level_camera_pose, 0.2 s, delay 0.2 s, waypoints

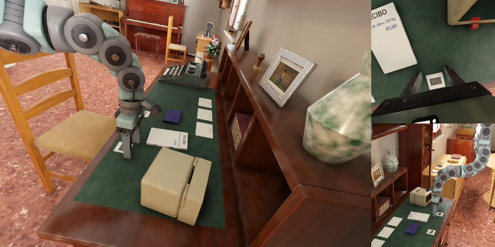R -118 423 454, 0 100 0, -12 0 -99, 67. Camera 435, 9 55 83, 99 -15 0
R471606363500600500488500401067

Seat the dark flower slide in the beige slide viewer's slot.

R470606363500600501489501401047
